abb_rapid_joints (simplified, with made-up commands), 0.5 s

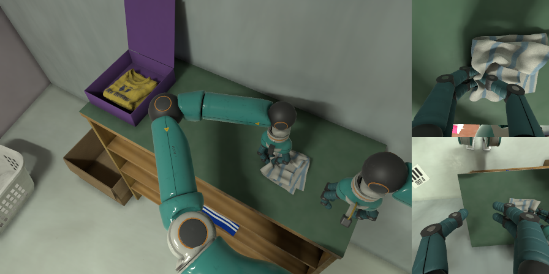R joints 145 53 -70 115 117 -94 2, 375 -15 1000, 9 5 -99, -8 100 4, 44, tips 0 -31 146, 12 30 147, -12 30 147. L joints 121 82 -77 118 -76 88 -21, 464 215 865, 1 -1 -100, 8 -100 1, 0, tips 0 4 142, 12 -7 145, -12 -6 145. Torso joints 324. Base. Camera -26 42 1758, 41 37 -83, 61 -79 -6
T_ROB_R: MoveAbsJ [145.0,53.0,-69.9,114.7,117.4,-93.6,2.4], v10, fine, tool0;
T_ROB_R: g_MoveTo 43.9;
T_ROB_R: Set_thumb [0.0,-30.9,145.6];
T_ROB_R: Set_index [11.5,30.0,146.9];
T_ROB_R: Set_middle [-11.5,30.1,146.8];
T_ROB_L: MoveAbsJ [121.4,81.7,-77.2,118.1,-76.5,87.8,-21.4], v10, fine, tool0;
T_ROB_L: g_MoveTo 0.0;
T_ROB_L: Set_thumb [0.0,4.5,141.8];
T_ROB_L: Set_index [11.5,-7.0,144.8];
T_ROB_L: Set_middle [-11.5,-6.4,144.6];
Set_torso [323.6];
Set_base [0.0,0.0,0.0];

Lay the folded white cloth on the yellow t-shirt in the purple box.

T_ROB_R: g_MoveTo 44.4;
T_ROB_R: Set_thumb [0.0,-31.4,145.6];
T_ROB_R: Set_index [11.5,30.2,146.9];
T_ROB_R: Set_middle [-11.5,29.7,146.8];
T_ROB_L: MoveAbsJ [121.3,83.1,-75.9,117.4,-74.4,87.1,-23.2], v20, fine, tool0;
T_ROB_L: Set_thumb [0.0,-16.4,128.9];
T_ROB_L: Set_index [11.5,12.1,134.7];
T_ROB_L: Set_middle [-11.5,11.6,134.6];
Set_base [0.0,0.1,0.0];
